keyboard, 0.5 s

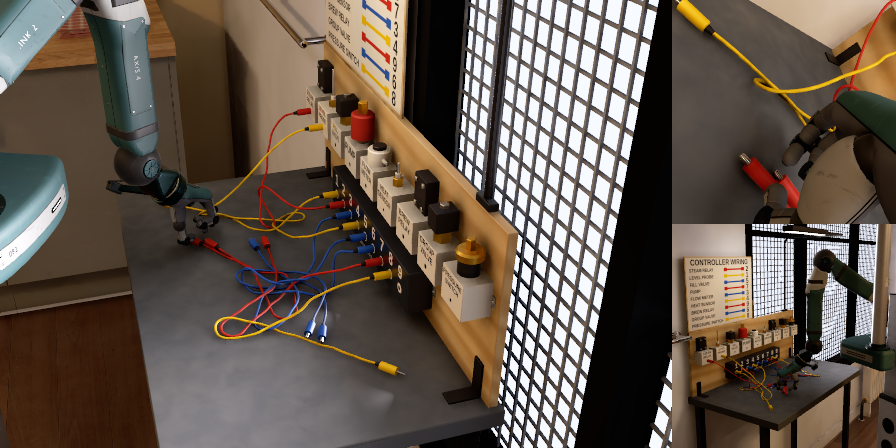R -255 793 1325, 11 99 -3, 54 -4 84, 10, tips 18 29 107, 17 65 108, 7 43 74. Base. Camera 808, 0 50 87, 100 0 0

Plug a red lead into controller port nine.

> a1 f17
